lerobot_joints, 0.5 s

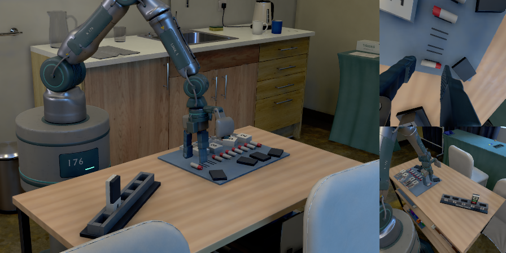R joints -38 36 112 -9 24 123, 468 318 50, 15 3 -99, 96 22 15, 57. Torso joints 124. Base. Camera 1773 -577 697, -80 51 -32, 53 84 2
{"j1.pos": -37.7, "j2.pos": 36.3, "j3.pos": 111.7, "j4.pos": -9.4, "j5.pos": 24.2, "j6.pos": 123.1, "grip.pos": 63, "t1.pos": 124.4, "forward.pos": 0.0, "left.pos": 0.0, "turn_left.pos": 0.0}

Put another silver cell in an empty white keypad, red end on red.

{"j1.pos": -37.7, "j2.pos": 37.7, "j3.pos": 111.6, "j4.pos": -9.9, "j5.pos": 23.0, "j6.pos": 123.5, "grip.pos": 63, "t1.pos": 124.4, "forward.pos": 0.2, "left.pos": -0.1, "turn_left.pos": 0.0}
